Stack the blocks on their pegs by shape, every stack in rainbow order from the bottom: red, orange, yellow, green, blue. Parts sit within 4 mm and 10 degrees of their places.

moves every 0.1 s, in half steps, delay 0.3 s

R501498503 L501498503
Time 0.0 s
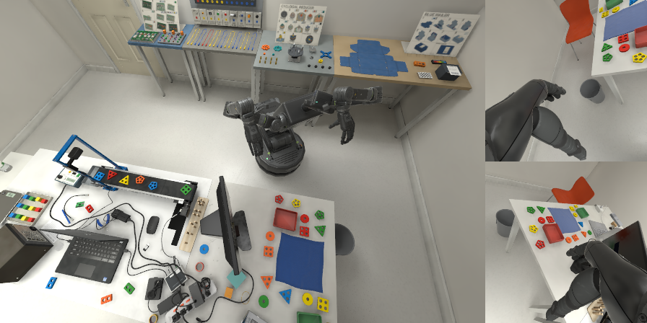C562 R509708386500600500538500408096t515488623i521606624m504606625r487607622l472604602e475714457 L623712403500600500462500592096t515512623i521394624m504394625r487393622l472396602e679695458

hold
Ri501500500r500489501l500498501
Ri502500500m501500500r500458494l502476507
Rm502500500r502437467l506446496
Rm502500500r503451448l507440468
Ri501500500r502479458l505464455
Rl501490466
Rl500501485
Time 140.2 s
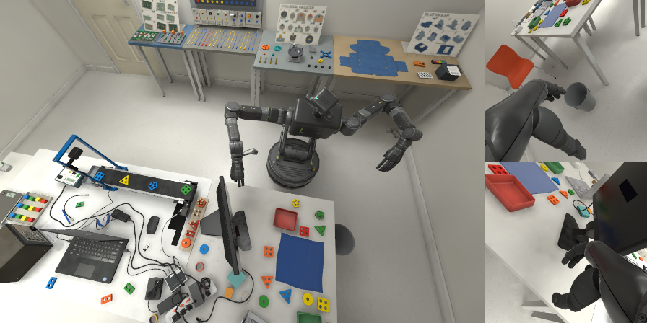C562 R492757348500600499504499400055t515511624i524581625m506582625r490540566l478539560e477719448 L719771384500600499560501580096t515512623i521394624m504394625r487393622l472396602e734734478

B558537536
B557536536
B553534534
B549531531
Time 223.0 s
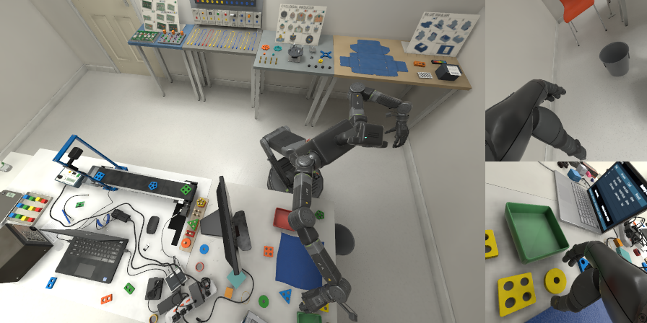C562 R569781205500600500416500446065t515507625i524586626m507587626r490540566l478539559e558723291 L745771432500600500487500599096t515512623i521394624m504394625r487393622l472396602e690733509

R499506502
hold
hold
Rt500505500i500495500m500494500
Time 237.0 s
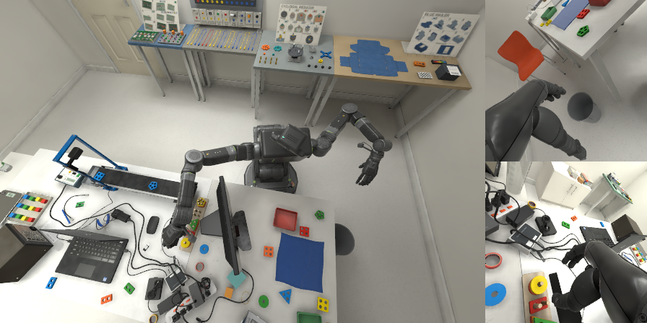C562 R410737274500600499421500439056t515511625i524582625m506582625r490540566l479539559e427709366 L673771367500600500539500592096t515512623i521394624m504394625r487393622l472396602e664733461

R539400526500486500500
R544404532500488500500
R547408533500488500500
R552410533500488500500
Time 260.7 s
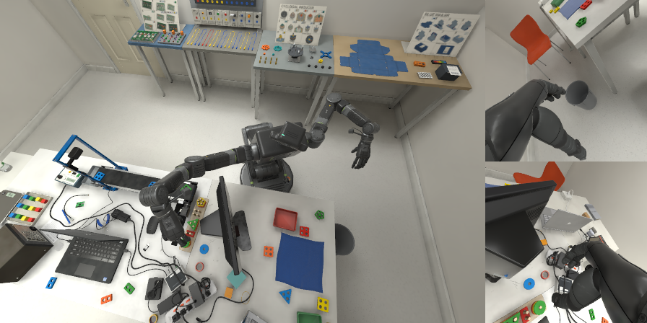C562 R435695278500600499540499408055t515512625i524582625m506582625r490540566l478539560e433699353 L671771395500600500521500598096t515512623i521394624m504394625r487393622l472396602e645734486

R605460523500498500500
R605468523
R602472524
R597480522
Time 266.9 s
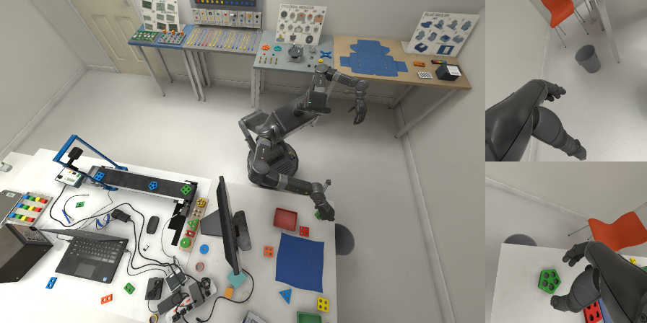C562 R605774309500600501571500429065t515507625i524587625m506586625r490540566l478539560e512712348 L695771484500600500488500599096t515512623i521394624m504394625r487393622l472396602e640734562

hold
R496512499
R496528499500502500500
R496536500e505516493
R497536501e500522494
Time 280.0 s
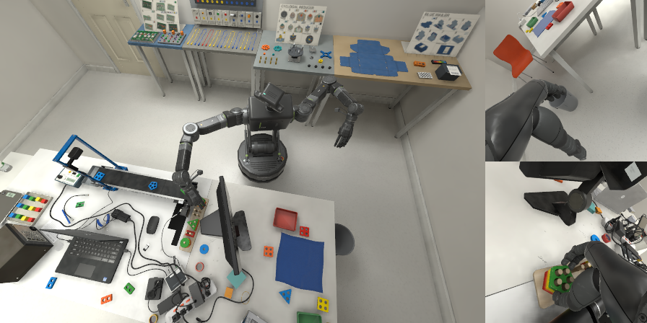C562 R424775329500600500553500415049t515514624i524579625m506579625r490543556l478542551e411727425 L656771436500600500539500592096t515512623i521394624m504394625r487393622l472396602e648734530

Rr500499503
Rr500498507l501498506
Rr500500504l500499503
Rr500500504l500500503
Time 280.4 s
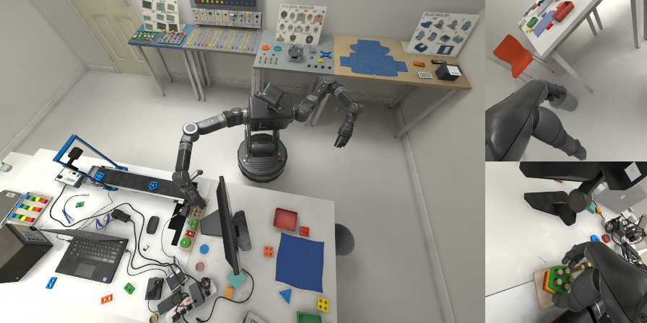C562 R424775329500600500553500415055t515512624i524582625m506581625r490542559l478541553e411727425 L656771436500600500539500592096t515512623i521394624m504394625r487393622l472396602e648734530

Rr500500502l500500502
Rr500500502
R499490502l501500501
R499476502r500499501l501500501
R507460515500496500500r500499501
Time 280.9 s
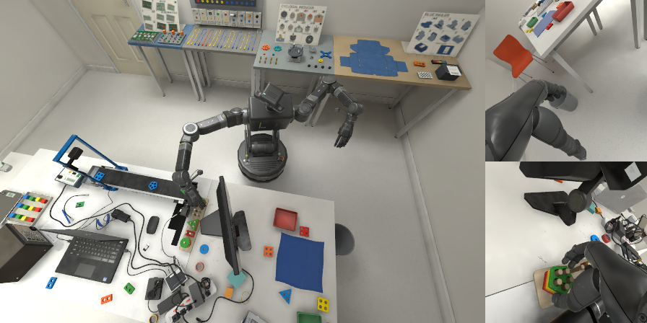C562 R424775329500600500553500415055t515511624i524582625m506581625r490541564l478540558e411727425 L656771436500600500539500592096t515512623i521394624m504394625r487393622l472396602e648734530

R522452538500490500500r500499501
R534452562500482500500l500499501
R540460580500472500500
R546468588500464500500
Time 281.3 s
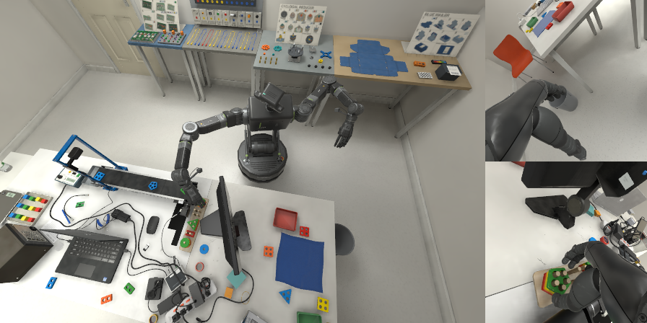C562 R426768333500600500556500417055t515511624i524582625m506581625r490540566l479540559e410725428 L656771435500600500539500592096t515512623i521394624m504394625r487393622l472396602e648734530

R546472586503460499500
R545474584503462499500
R544476581501468498500
R539480573501474498500
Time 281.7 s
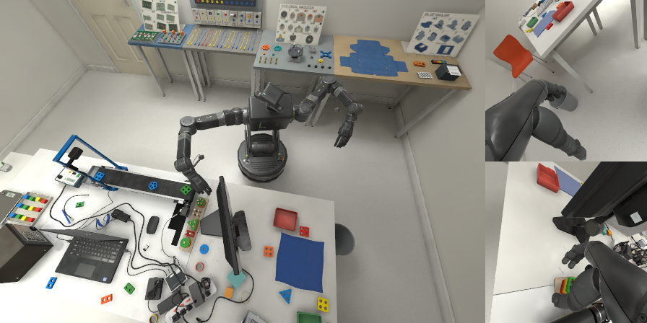C562 R435761350500600500574500433055t515511624i524582625m506581625r490540566l479539560e405726439 L656771436500600499539500592096t515512623i521394624m504394625r487393622l472396602e648734530

R529486554502482501500
R520492533502490501500
R510496514
hold
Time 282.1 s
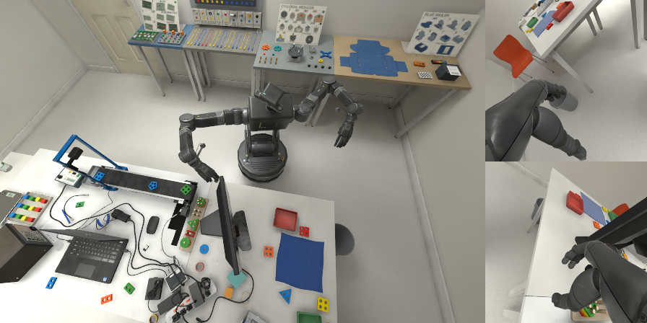C562 R443757365499600499586500448055t515511624i524582625m506581625r490540566l479539560e402729446 L656771436500600499539500592096t515512623i521394624m504394625r487393622l472396602e648734530

R500498500501500498500
hold
hold
hold
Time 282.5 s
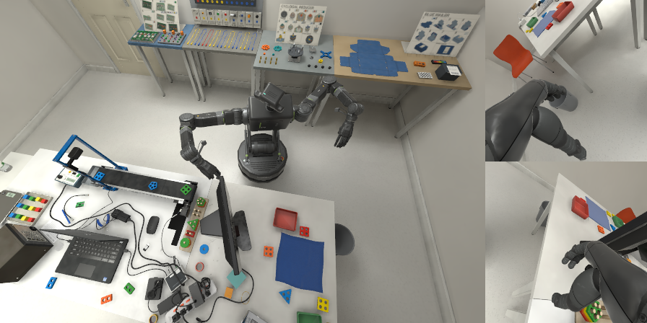C562 R444756367500600500586500450055t515511624i524582625m506581625r490540566l479539560e402729447 L656771436500600499539500592096t515512623i521394624m504394625r487393622l472396602e648734530

hold
R500500500
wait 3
B500504502
B499514509
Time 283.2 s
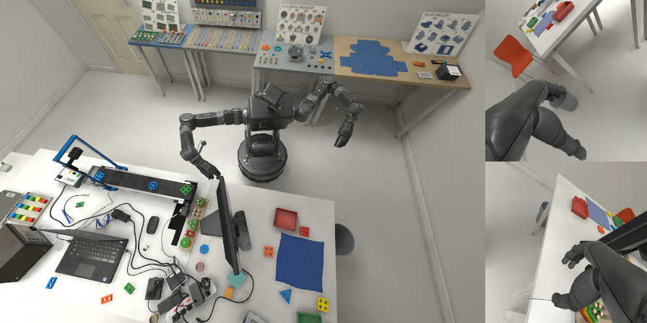C562 R444757367500600500586500450055t515511624i524582625m506581625r490540566l479539560e402729447 L656771436500600499539500592096t515512623i521394624m504394625r487393622l472396602e648734530

B498529518
B497542526
B497553532
B496558535
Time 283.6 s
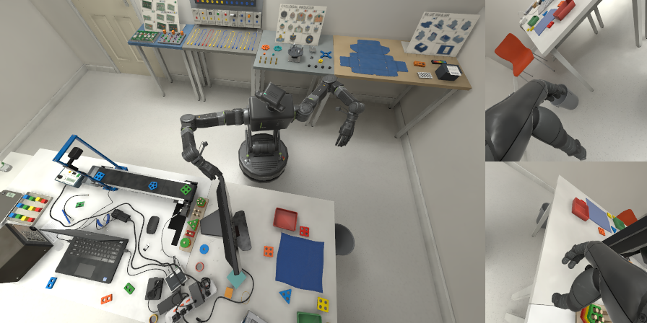C562 R456757364501600500588499453055t515511624i524582625m506581625r490540566l479539560e409729444 L665770441501600500536500593096t515512623i521394624m504394625r487393622l472396602e653734534

B496558535
B496552532
B497543527
B498531520
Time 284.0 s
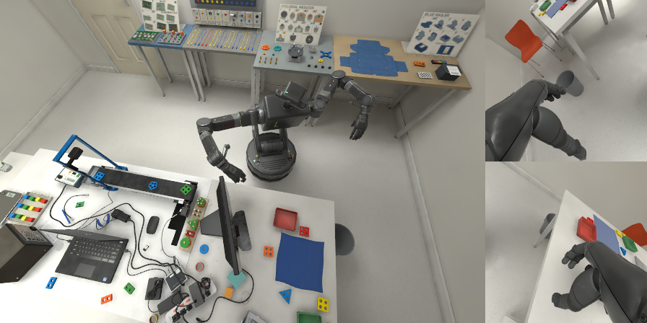C562 R491756360500600500592500461055t515511624i524582625m506581625r490540566l479539560e439729434 L692771455500600500528500596096t515512623i521394624m504394625r487393622l472396602e672734548

B499516511
B503504505
B513498508
R499502497 B525496516
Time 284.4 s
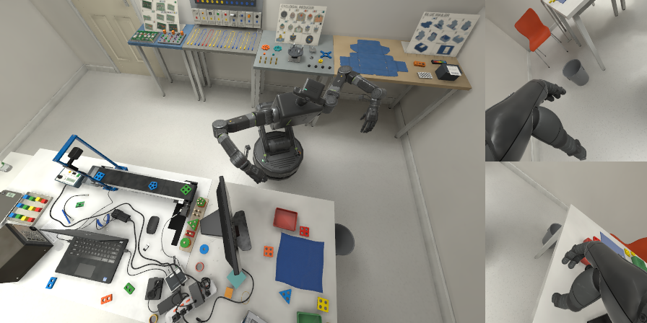C562 R514756359499600500594500467055t515511624i524582625m506581625r490540566l479539560e456729430 L709771467500600499522501598096t515512623i521394624m504394625r487393622l472396602e682734558

B537496526
B547496533
B555496539
B561495542
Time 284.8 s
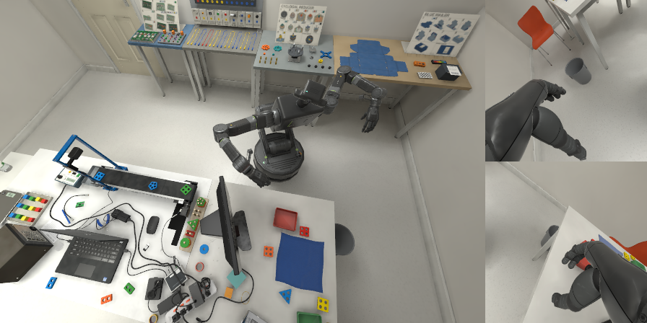C562 R520757347500600500596500471055t515511624i524582625m506581625r490540566l479539560e461729415 L710771463500600499517501599096t515512623i521394624m504394625r487393622l472396602e681734552

B564495544
B565495545
B563495544
B560495542
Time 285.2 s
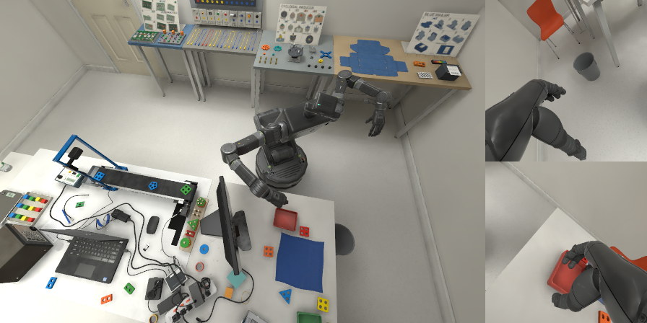C562 R543757315500600500599500483055t515511624i524582625m506581625r490540566l479539560e476729376 L718771454500600499505500600096t515512623i521394624m504394625r487393622l472396602e677734540

B553495537
B543496530
B534496524
B521498515
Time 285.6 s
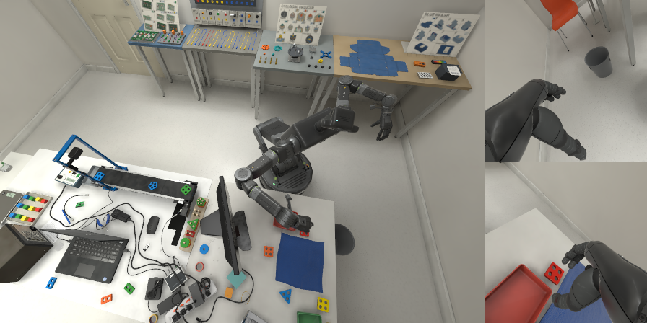C562 R571757286500600501600500495055t515511624i524582625m506581625r490540566l479539560e496729339 L727771445500600500493500600096t515512623i521394624m504394625r487393622l472396602e676734526

B509499507
hold
hold
hold
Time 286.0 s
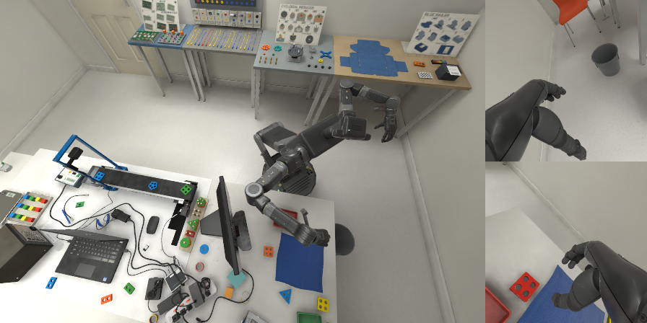C562 R583757276500600500600500501055t515511624i524582625m506581625r490540566l479539560e506730325 L731771443500600500488500599096t515512623i521394624m504394625r487393622l472396602e675734521

hold
hold
hold
hold
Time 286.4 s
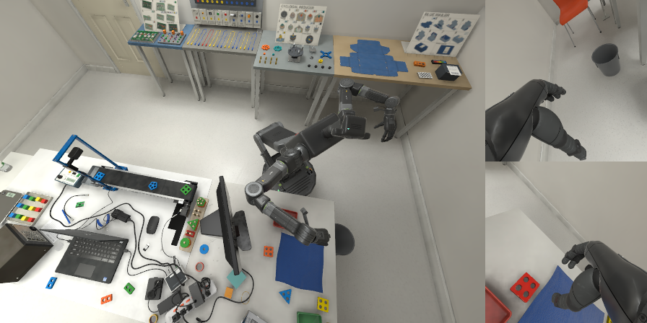C562 R583757277500600500600500500055t515511624i524582625m506581625r490540566l479539560e506729325 L731771444500600500488500599096t515512623i521394624m504394625r487393622l472396602e676734521

R486510492500492500500
R472524483500484500500
R464536476500474500500
R462538475500468500500
R464538478500466500500
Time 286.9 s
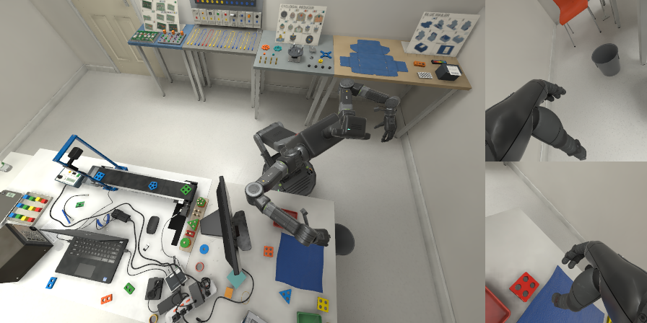C562 R581758276500600500600500505055t515511624i524582625m506581625r490540566l479539560e506730325 L731771444500600500488500599096t515512623i521394624m504394625r487393622l472396602e676734521

R465538478500466500500
R467536479500468500500
R469536480500470500500
R472532483499476502500
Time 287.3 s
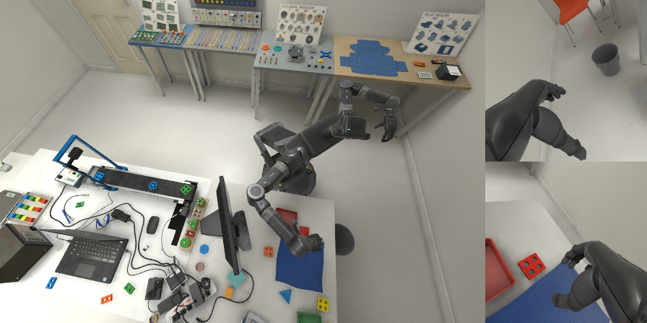C562 R573767271500600500596500527055t515511624i524582625m506581625r490540566l479539560e509730322 L731771444500600500488500599096t515512623i521394624m504394625r487393622l472396602e676734521

R479526488497484501500
R489514494
R496502499500498500500
hold
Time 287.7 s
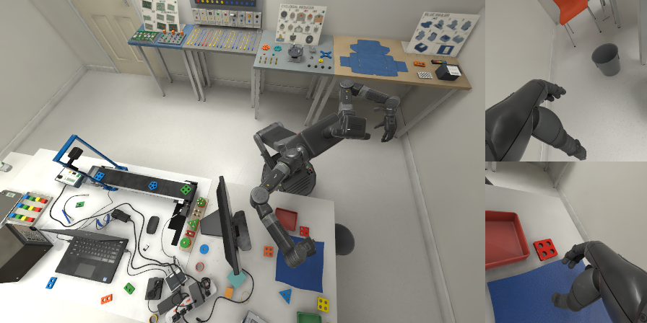C562 R566775266500600500588500547055t515511624i524582625m506581625r490540566l479539560e512730319 L731771443500600500488500599096t515512623i521394624m504394625r487393622l472396602e676734521

R499498502
Ri500501500
Rt516506501i500511500m500505501r500500501
Rt543530493i501529495m500520502r500500517l500499504
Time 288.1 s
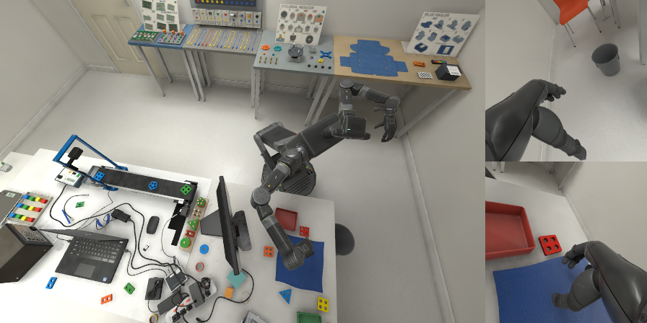C562 R566776266500600500588500548055t515511624i524582625m506581625r490540566l479539560e513730319 L731771444500600500488500599096t515512623i521394624m504394625r487393622l472396602e676734521

Rt553553477i502549481m500545496r496527548l497508529
Rt535568460i502546475m499558481r493579545l487543544
R500498500t499565456i501526483m498546476r493597513l478573525
Ri500509492r497573482l484569497
Rt489514491i500503496m499504496r500522488l495536487
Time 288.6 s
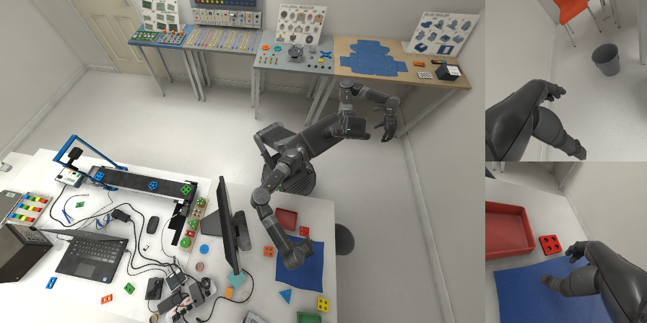C562 R566776266500600500588500548055t568550611i526624614m506617625r488552605l480541581e512730319 L731771444500600500488500599096t515512623i521394624m504394625r487393622l472396602e676734521

Rt496500502i501499501m500489509r500503498l500514489
Rt496492511i502493506m500450522r502472516l501497502
Rt487486516i503483513m501405499r505422507l507458514
Rt478482515i502481513m501408452r507405466l516424493
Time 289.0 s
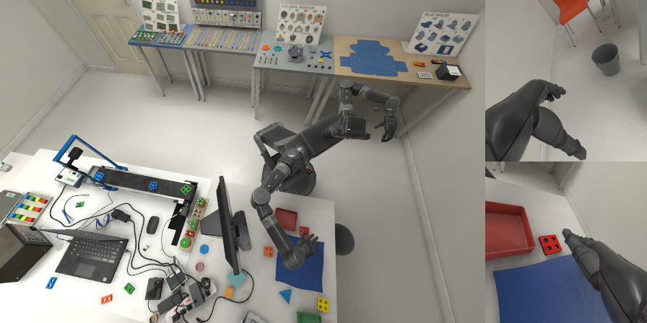C562 R566776266500600500588500548028t561601575i526639603m504649606r483638604l459616592e513730319 L731771444500600500488500599096t515512623i521394624m504394625r487393622l472396602e676734521

Rt477487508i501482509m500448442r505436441l516432460
Rt486494502i500490504m500488464r502481451l517469454
Rt494497500i500494501l504496473
Rt499500499i501502498m500501494
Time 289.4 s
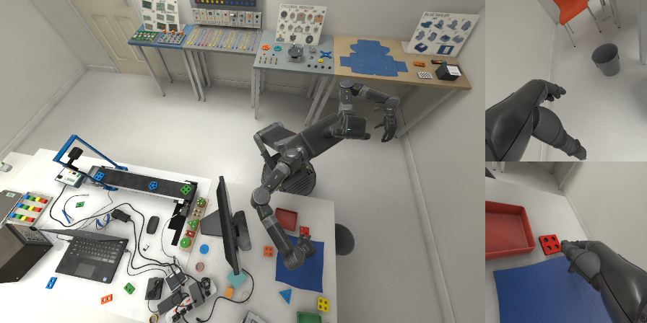C562 R566776266500600500588500548000t542584594i529616619m505542588r489543593l467550595e513730319 L731771444500600500488500599096t515512623i521394624m504394625r487393622l472396602e676734521

R499500502t500497500r500500498
R499510502l500500498
R501524503499500502500
R502534501r500501500
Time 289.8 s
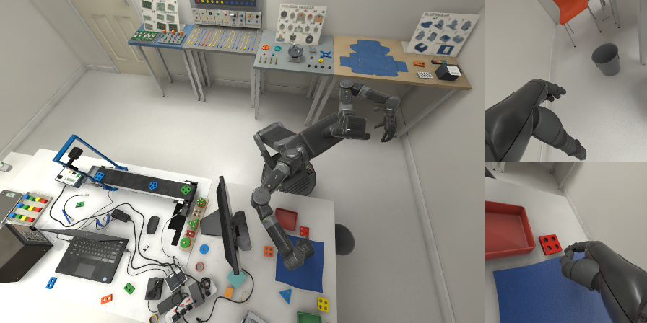C562 R566776266500600500588500548000t533581594i529609622m505540566r490537560l478537556e512730319 L731771444500600500488500599096t515512623i521394624m504394625r487393622l472396602e676734521

R502538501
R500534500
R499522502
R499510502
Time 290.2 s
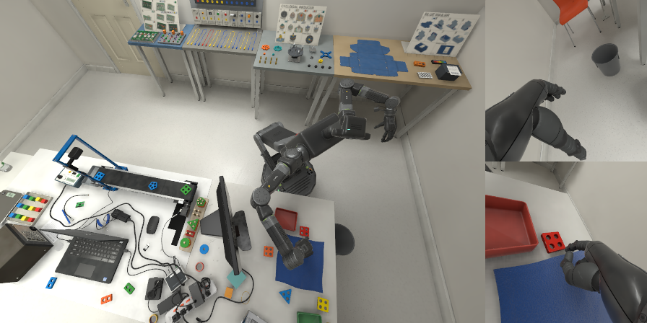C562 R566782266499600500588501548000t533578594i529610621m505541564r490538559l478537554e512731319 L731771444500600500488500599096t515512623i521394624m504394625r487393622l472396602e676734521

hold
hold
Ri499499500
hold
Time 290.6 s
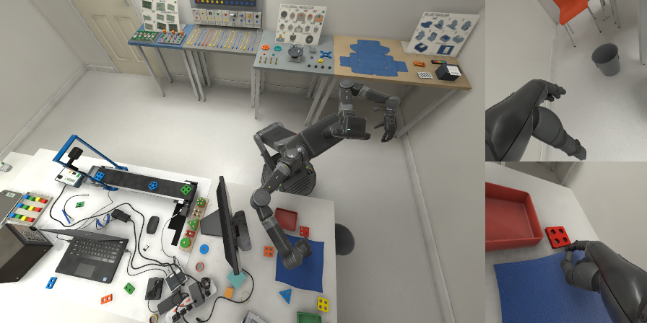C562 R566786266500600500588500548000t533578594i529610621m505541564r490538559l478537554e512732319 L731771444500600500488500599096t515512623i521394624m504394625r487393622l472396602e676734521

R499500508
R501498515
R500498522
R499498525
R498498523i501500500
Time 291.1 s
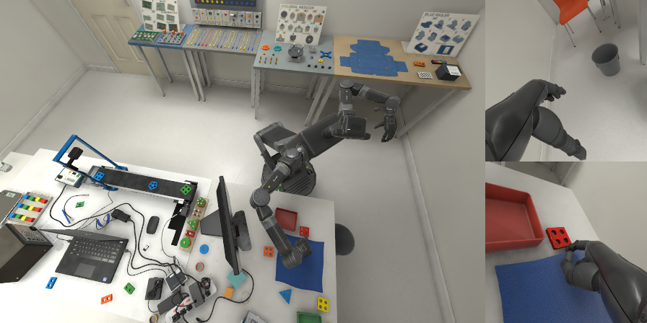C562 R566786267500600500588500548000t533578594i528610621m505541564r490538559l478537554e511732320 L731771444500600500488500599096t515512623i521394624m504394625r487393622l472396602e676734521

R499496515
R500496506
R501492498
R501484496
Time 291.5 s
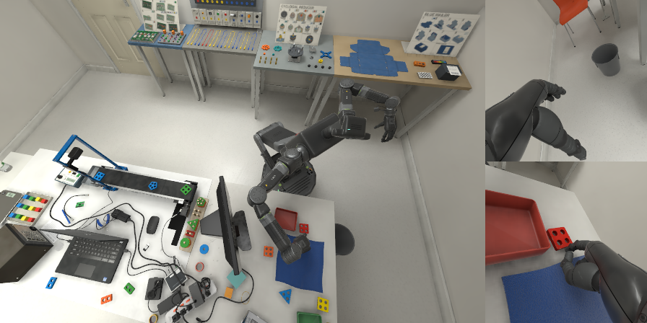C562 R565786272500600500588501548000t533578594i529610621m505541564r490538559l478537554e508733322 L731771444500600500488500599096t515512623i521394624m504394625r487393622l472396602e676734521

R501474496
R501466498
R500462500
R499466502
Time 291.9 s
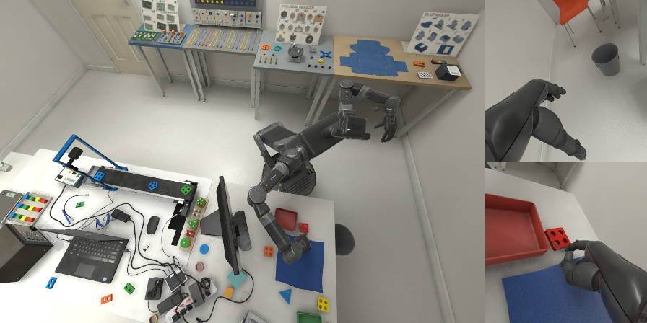C562 R566784271500600500588500548000t533578594i529610621m505541564r490538559l478537554e508733322 L731771444500600500488500599096t515512623i521394624m504394625r487393622l472396602e676734521

R499470502
hold
R502492501
hold
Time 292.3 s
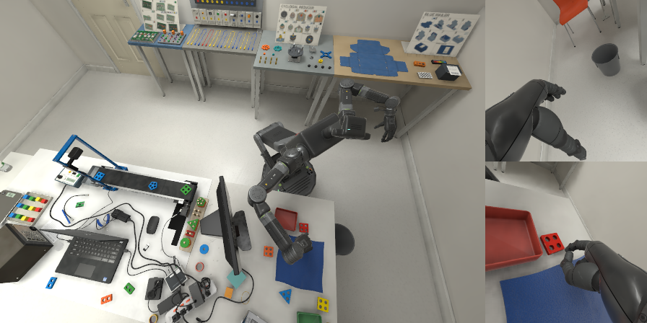C562 R565777271500600500588501548000t533578594i529610621m505541564r490538559l478537554e508731322 L731771444500600500488500599096t515512623i521394624m504394625r487393622l472396602e676734521

R500498500
hold
Rt500494508i499500501m500499504
R499498502t497473524i497498502m500498522r500500501
Rt490436531i496495503m500526552r500501503l501500501
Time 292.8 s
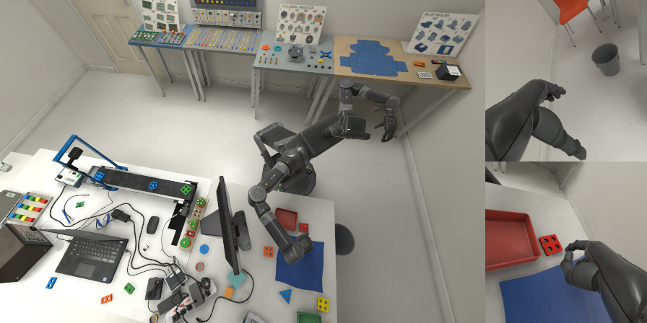C562 R566776271500600500588501548000t533578595i529610621m505541564r490538559l478537554e509731322 L731771444500600500488500599096t515512623i521394624m504394625r487393622l472396602e676734521

Rt487427521i496496503m501559554r500500503l501500502
Rt487444505m501557533r500502505l501501504
Rt491467496m501536508r500501504
Rm501518500r500501503
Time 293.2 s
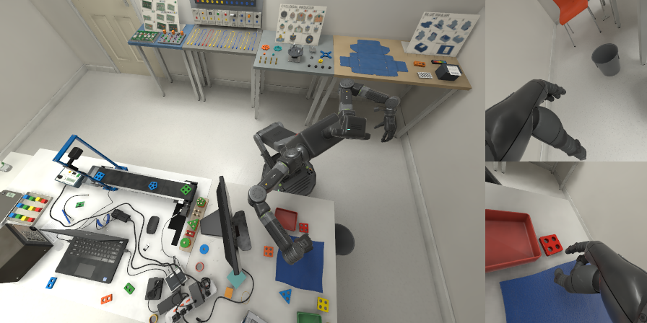C562 R565776271499600500588501548049t525521627i525607624m505564618r490538561l478537555e509731322 L731771444500600500488500599096t515512623i521394624m504394625r487393622l472396602e676734521

hold
Rr500501501l500501501
R503496503t499506501i500498500m500497499
R511486517501506498500t499511501i500492500m500491499
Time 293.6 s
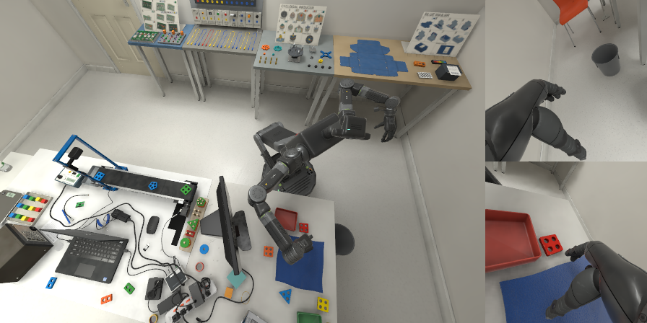C562 R565776271500600500588501548096t516489623i524604625m507605626r490540565l479538559e509731322 L731771444500600500488500599096t515512623i521394624m504394625r487393622l472396602e676734521

R521472534501516498500t499513501i500490500m500488500
R530460550500524500500t500512500i500492499m500487500
R536456557500532500500t500504500i500492500m500494501
R534456556500536500500t500504500i500495500m500495500
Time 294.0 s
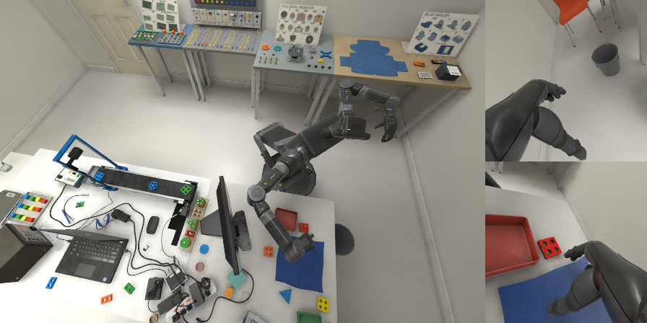C562 R568773275500600500590500543082t515499625i524595626m507597625r490540566l478539559e506732324 L731771443500600500488500599096t515512623i521394624m504394625r487393622l472396602e676734521

R532460551501536498500i501500500m500499500
R531462548501536498500t500508500i500499500m500497500r500500499l501500499
R530464546502534501500t500501500i500499500m500499500r500499500l501500500
R528464545502534501500t500505500i499495500m500496500r500500499l500500499
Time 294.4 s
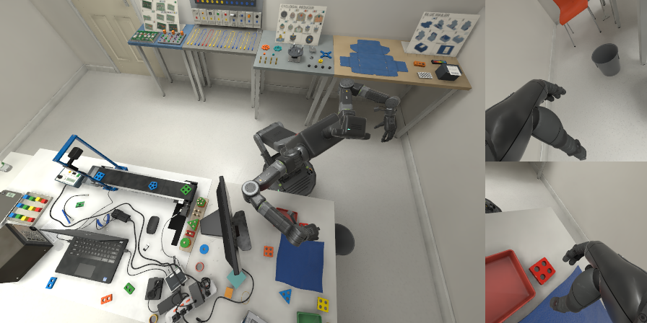C562 R575764286500600500598500519068t515506625i524588626m506589625r490540566l478539559e500735331 L731771444500600500488500599096t515512623i521394624m504394625r487393622l472396602e676734521

R528466545501536498500t500497500i500499500m500499500r500500501l500500501
R528466545501536498500
R530464546500536500500
R531462548500536500500
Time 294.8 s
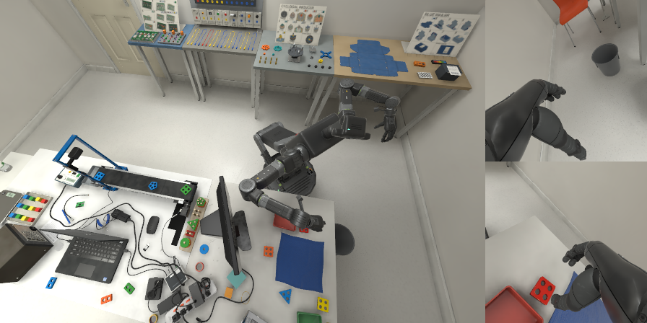C562 R581757296500600500600500493061t515510625i523586626m506586625r490540565l479539559e498737334 L731771444500600500488500599096t515512623i521394624m504394625r487393622l472396602e676734521

R532460551500534500500
R532460551502532501500
R532460551503530499500
R529466543501522498500e519470479
